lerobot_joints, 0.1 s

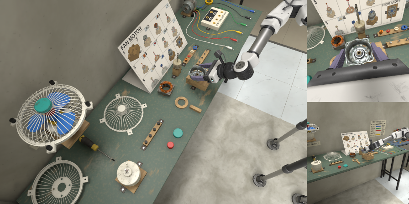R joints 38 96 -107 125 -152 77 103, 786 145 113, 83 0 -56, 0 -100 -1, 75. Torso joints 639. Base. Camera 595 762 913, 31 -39 -87, -84 -53 -6
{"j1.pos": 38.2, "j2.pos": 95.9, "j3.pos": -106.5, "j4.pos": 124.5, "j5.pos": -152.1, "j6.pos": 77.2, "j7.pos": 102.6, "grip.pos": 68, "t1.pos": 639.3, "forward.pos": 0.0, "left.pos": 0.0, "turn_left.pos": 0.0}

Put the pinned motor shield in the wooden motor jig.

{"j1.pos": 43.6, "j2.pos": 95.9, "j3.pos": -107.7, "j4.pos": 126.7, "j5.pos": -154.1, "j6.pos": 74.5, "j7.pos": 101.7, "grip.pos": 60, "t1.pos": 639.4, "forward.pos": 0.0, "left.pos": 0.0, "turn_left.pos": 0.0}
